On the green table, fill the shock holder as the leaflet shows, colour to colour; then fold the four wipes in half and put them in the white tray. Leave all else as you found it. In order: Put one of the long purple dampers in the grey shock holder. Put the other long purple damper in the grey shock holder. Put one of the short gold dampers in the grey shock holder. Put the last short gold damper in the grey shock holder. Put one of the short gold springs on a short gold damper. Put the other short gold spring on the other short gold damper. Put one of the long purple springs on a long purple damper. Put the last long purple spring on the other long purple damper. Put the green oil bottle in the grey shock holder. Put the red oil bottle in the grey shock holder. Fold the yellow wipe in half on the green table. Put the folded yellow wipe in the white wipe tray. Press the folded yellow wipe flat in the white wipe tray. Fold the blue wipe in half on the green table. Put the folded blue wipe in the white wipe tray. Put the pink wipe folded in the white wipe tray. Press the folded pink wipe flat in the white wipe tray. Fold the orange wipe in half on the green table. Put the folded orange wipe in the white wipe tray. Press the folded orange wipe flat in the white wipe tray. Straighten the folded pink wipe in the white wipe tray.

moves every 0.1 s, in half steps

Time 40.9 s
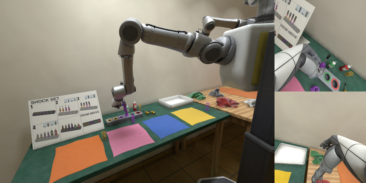C515 R632494536500600500494500600104t509490633i525612635m507613635r489613631e721451510 L467582479544560567590468470004t516465634i517437635m507451567r489454561e495467408

L478522504519506526500
L480524507518506524500
L485524506515504521500
L489522505513502518500
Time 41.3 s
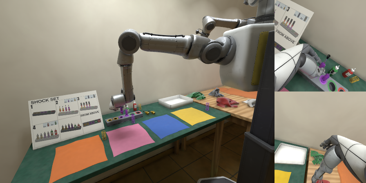C515 R632494536500600500494500600104t509490633i525612635m507613635r489613631e721451510 L461587481536558573592489462004t516465634i517437635m507451567r489454561e493478411

L494516505511502515500
L498512504508502511500
L501506502505500506500
hold
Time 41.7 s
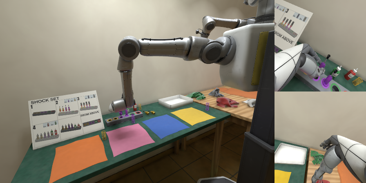C515 R632494536500600500494500600104t509490633i525612635m507613635r489613631e721451510 L460591482533556576592499461004t516465634i517437635m507451567r489454561e492484412

L502498499
hold
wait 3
L503498500
hold
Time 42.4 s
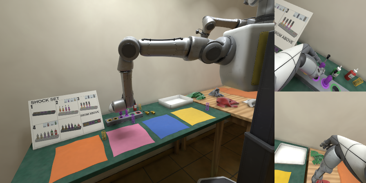C515 R632494536500600500494500600104t509490633i525612635m507613635r489613631e721451510 L460591482533556576592499461004t516465634i517437635m507451567r489454561e492484412

hold
hold
L503502498504500499500
L503508498506500498500
L502512496504500499500
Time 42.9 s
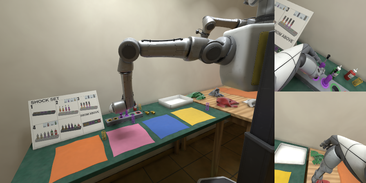C515 R632494536500600500494500600104t509490633i525612635m507613635r489613631e721451510 L460592482533554577592499461004t516465634i517437635m507451567r489454561e492486413

L500512497
L502512499
L502512499
L503512498
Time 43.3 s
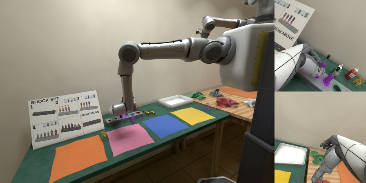C515 R632494536500600500494500600104t509490633i525612635m507613635r489613631e721451510 L460595482533554578592500461004t516465634i517437635m507451567r489454561e492490413

L503512498
L502512499
L502510499
L502510499
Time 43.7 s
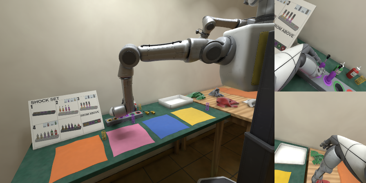C515 R632494536500600500494500600104t509490633i525612635m507613635r489613631e721451510 L460599482533554578592500461004t516465634i517437635m507451567r489454561e492493414

L503508498
hold
L502498499
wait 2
Lt503485495i502515495
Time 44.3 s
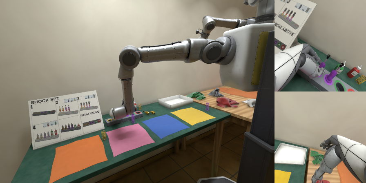C515 R632494536500600500494500600104t509490633i525612635m507613635r489613631e721451510 L460600483533554578592500461004t516465634i517437635m507451567r489454561e492494414

Lt501495499i501505499
Lt500501500i500499500
hold
Lt500501500
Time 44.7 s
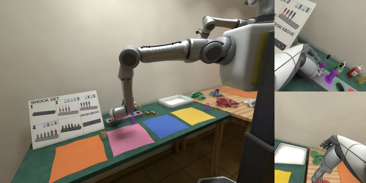C515 R632494536500600500494500600104t509490633i525612635m507613635r489613631e721451510 L460600483533554578592500461007t516467634i517435636m507451567r489454561e492494414

Li500499500
Lt500502500i500497500
Lt499506499i499491499m500502503r500501503
Lt499509500i499490500m500501503r500502506
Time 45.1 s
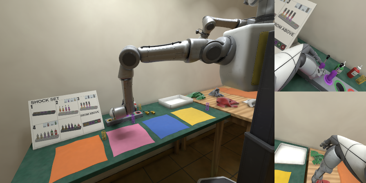C515 R632494536500600500494500600104t509490633i525612635m507613635r489613631e721451510 L460600483533554578592500461011t515469634i517432635m507451568r489454561e492494414

Lt499506500m500501508r500503507
Lm500500505r500502507
Lm500503505r500501505
Lm500501504
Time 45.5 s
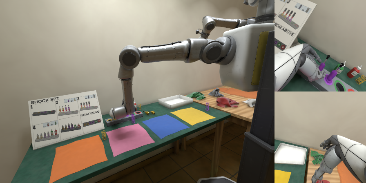C515 R632494536500600500494500600104t509490633i525612635m507613635r489613631e721451510 L460600483533554578592500461020t514475634i516424636m507453575r489457570e492494414

Lm500501504
Lt500499500
Lm500499502
hold
Lm500499502
hold
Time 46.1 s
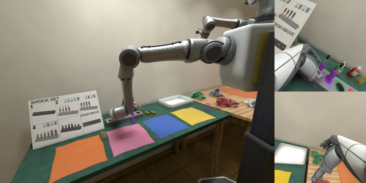C515 R632494536500600500494500600104t509490633i525612635m507613635r489613631e721451510 L460600483533554578592500461019t515474634i516424636m507453580r489457571e492494414

L502496496
L498488487
L493476478
L492460471
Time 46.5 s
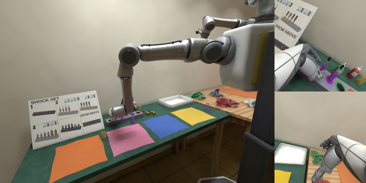C515 R632494536500600500494500600104t509490633i525612635m507613635r489613631e721451510 L459597479533554578592500461019t515474634i516424636m507453580r489457571e492492413

L490446470
L494434472498500497500
L502430479495502494500
L513446488486502488500
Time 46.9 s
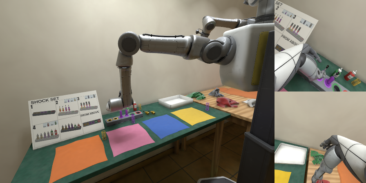C515 R632494536500600500494500600104t509490633i525612635m507613635r489613631e721451510 L458584474535555576592495461019t515474634i516424636m507453580r489457571e493479409

L522468496479500481500
L529476499473500477500
L532478499472500478500
L533478501472500478500
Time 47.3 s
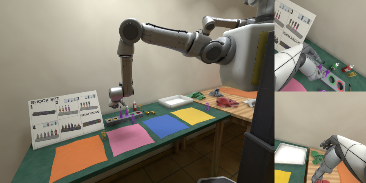C515 R632494536500600500494500600104t509490633i525612635m507613635r489613631e721451510 L464579474544563564590473465019t515474634i516424636m507453580r489457571e496466407

L534480502472498478500
L538484507471498481500
L538488512471498481500
L539492516471500481500
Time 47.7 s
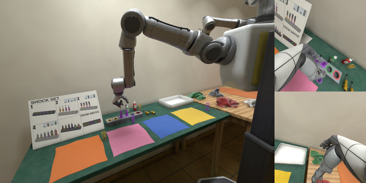C515 R632494536500600500494500600104t509490633i525612635m507613635r489613631e721451510 L472577475553568551585453475019t515474634i516424636m507453580r489457571e498458406

L541496522470500482500e500504493
L546500526468500484500
L554504533469500485500
L552510534467502489500
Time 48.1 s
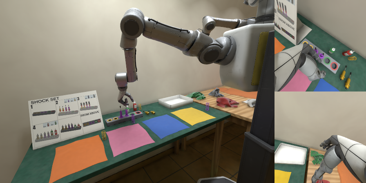C515 R632494536500600500494500600104t509490633i525612635m507613635r489613631e721451510 L482578481560572535579440488019t515474634i516424636m507453580r489457571e498459406

L554512537467504489500
L556512539466504490500
L553512538466504495500
L552514537466506498500
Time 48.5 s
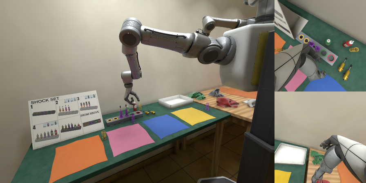C515 R632494536500600500494500600104t509490633i525612635m507613635r489613631e721451510 L493581488565575514575434503019t515474634i516424636m507453580r489457571e495467412

L550516535466506500500
L548518535466506505500
L542516534466506508500
L538516532467506509500
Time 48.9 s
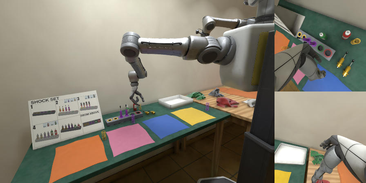C515 R632494536500600500494500600104t509490633i525612635m507613635r489613631e721451510 L503585495562578492578440516019t515474634i516424636m507453580r489457571e493480425

L534516530468506511500e507556577
L532518526469504515500e513552582
L529516526469502518500
L526518526470502517500
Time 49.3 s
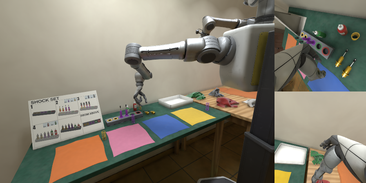C515 R632494536500600500494500600104t509490633i525612635m507613635r489613631e721451510 L508589501553580472584454527019t515474634i516424636m507453580r489457571e496491441

L522520526471502518500
L519524526472500523500
L519524526473498524500
L516524525475494523500
